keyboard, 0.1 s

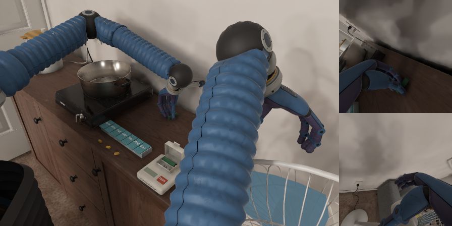R 218 366 432, 0 100 0, 100 0 4, 116, tips 15 -27 139, 23 111 142, 6 111 142, -11 112 137. L 10 628 915, 4 100 -7, 50 -8 -86, 12, tips 15 -29 144, 23 -57 142, 6 -54 143, -10 -53 138. Camera 644, 0 56 83, 100 0 0

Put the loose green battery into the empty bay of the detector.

L> x12 thumb 0 -6 0 index -1 3 0
